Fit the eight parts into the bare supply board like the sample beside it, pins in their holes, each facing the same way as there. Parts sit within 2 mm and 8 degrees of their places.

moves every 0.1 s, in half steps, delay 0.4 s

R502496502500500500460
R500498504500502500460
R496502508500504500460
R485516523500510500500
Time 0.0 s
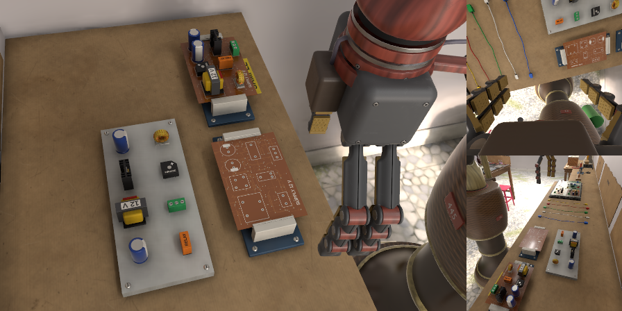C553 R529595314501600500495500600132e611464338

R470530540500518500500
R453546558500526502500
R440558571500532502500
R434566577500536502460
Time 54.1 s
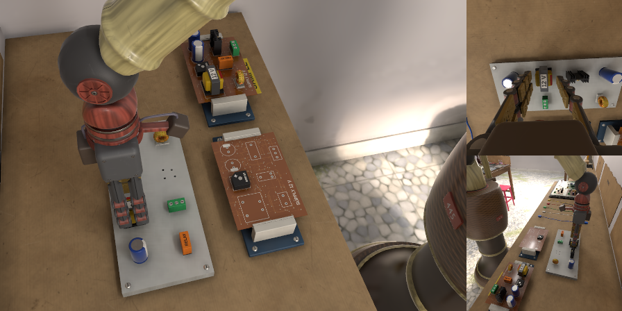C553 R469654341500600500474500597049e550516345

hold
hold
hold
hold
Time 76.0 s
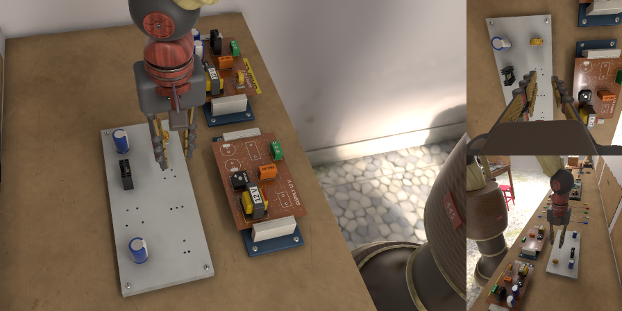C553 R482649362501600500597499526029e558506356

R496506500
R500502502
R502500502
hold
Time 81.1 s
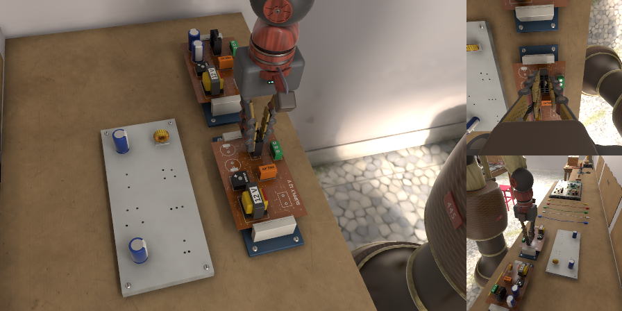C553 R519649373500600500597500526015e576491362

hold
R502496500
hold
hold
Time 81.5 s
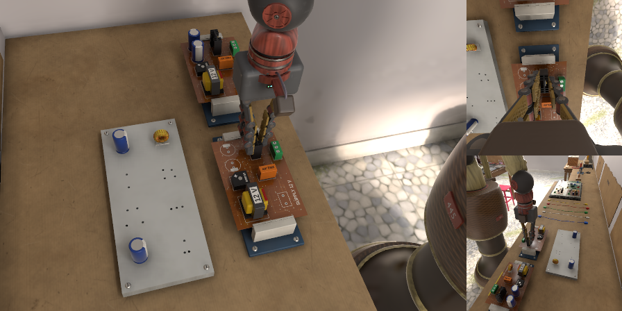C553 R519651373500600500597500526015e575492362

hold
R502496500500500500510
R502498500500500500507
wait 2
R502496500
hold
R502492500
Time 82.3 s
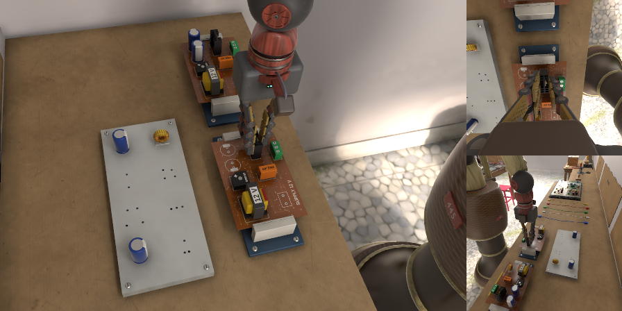C553 R519651373500600500597500526016e575492362

R502484500
R502472500
R504462500
R500462500500500500515
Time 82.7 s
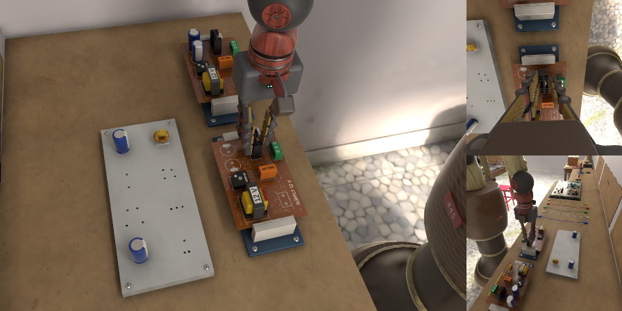C553 R519651373500600500597500526022e575492362

R494476500
R480492501
R452498501
R424496504
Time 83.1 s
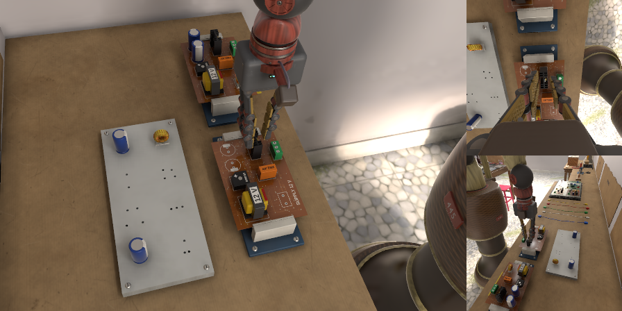C553 R519645373500600500597500526022e578489362

R402496505
R388494506
R382494506
R382494504
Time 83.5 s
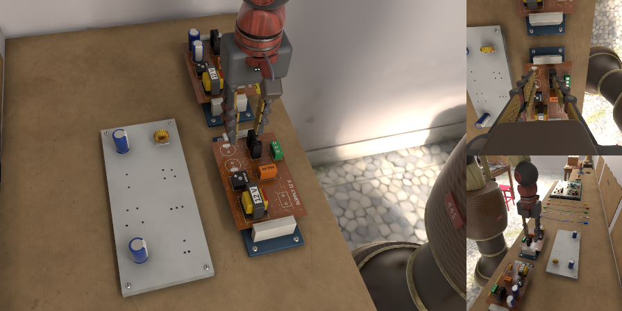C553 R511643374500600500597500526037e577490362

R384496504
R392496504
R408496505
R430502504
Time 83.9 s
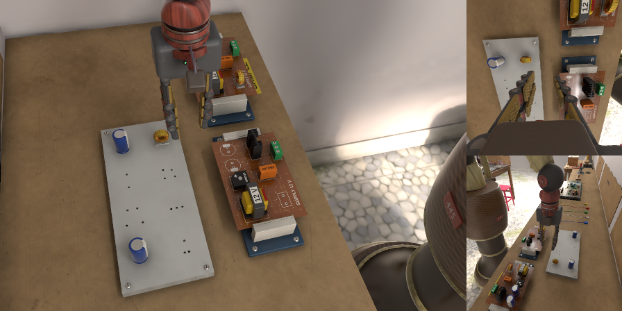C553 R486643375501600500597499526037e564500362

R460516502
R484524499
R496522500
R500512500
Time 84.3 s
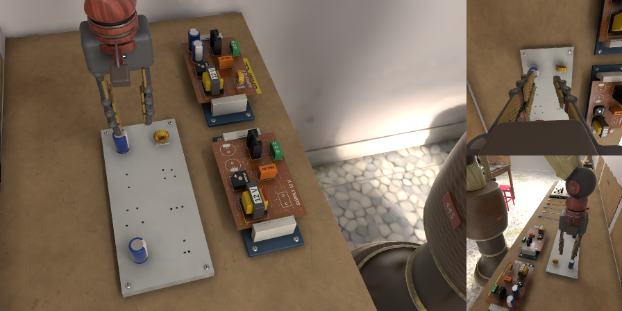C553 R464644376501600500597499526037e552513362

hold
hold
hold
R502508498
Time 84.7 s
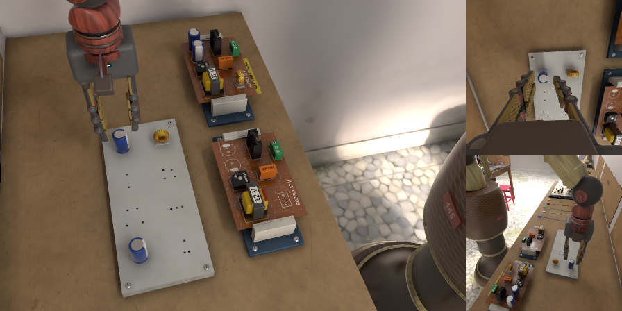C553 R460649376500600500597499526037e548520363

R500518498
R500526498
R500524500500498502479
R502518500
R504508500500500500500
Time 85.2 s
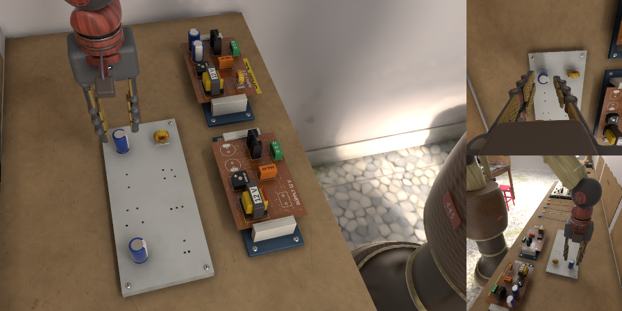C553 R460650376500600500597500526037e548521363

hold
hold
hold
R502498500
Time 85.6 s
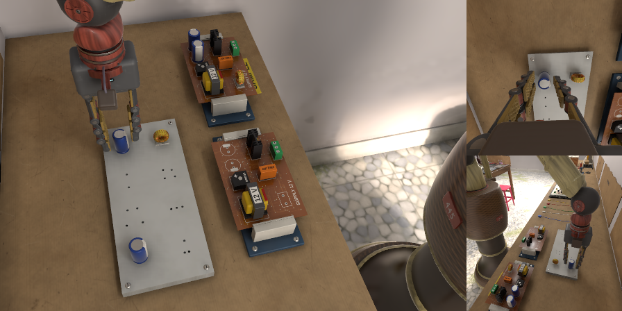C553 R459656376500600500596500527037e547525363

hold
hold
R504488498
R504474498500500500504
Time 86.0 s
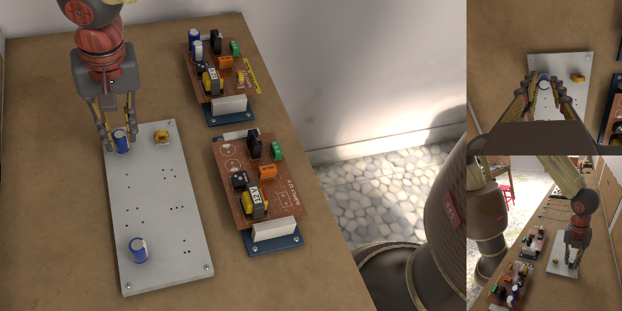C553 R459656376500600500596500526024e546525363

R508452498500496500500
R516440499500488500500
R536450498500468500500
R560474497500448498500
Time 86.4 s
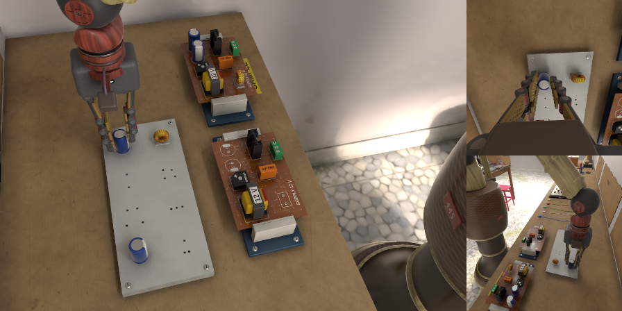C553 R460656376500600500596500526023e547525363

R580492496500430498500
R590496495502416500500
R599498493502410500500
R600498493500408498500
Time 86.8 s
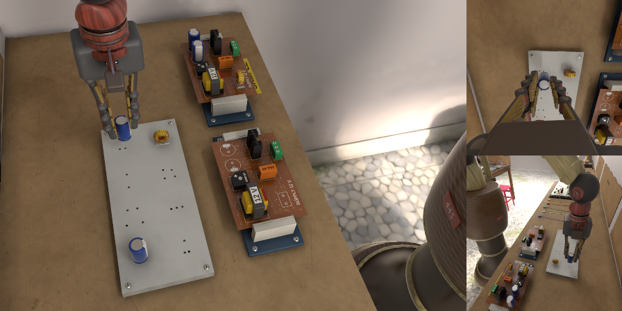C553 R463646375499600500593500537023e551516363

R598498495500408496500
R594498495502410496500
R584498495502420498500
R568500496500436498500
